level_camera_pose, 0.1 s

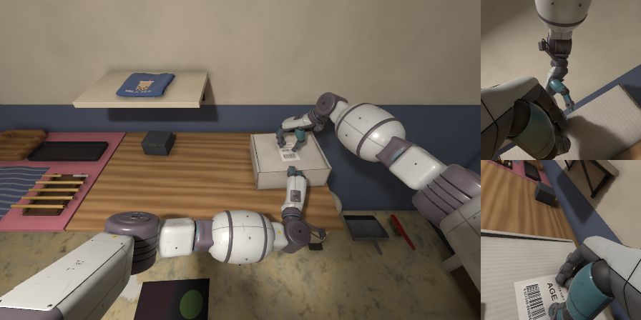R 210 601 734, -2 100 1, -82 -2 57, 36, tips 21 30 153, 30 86 155, 6 86 154. L 208 639 567, 9 52 85, -6 85 -52, 14, tips 21 -41 153, 30 -76 155, 6 -76 154. Base. Head 0 43. Camera 1503, 0 68 73, 100 0 0
R553650433498600501418498557036t500500500i500500500m500500500 L552660392509552585494585448014t500500500i500500500m500500500 B500500500 E500500

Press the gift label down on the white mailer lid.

Rt500499500 Lm499500500 E499500
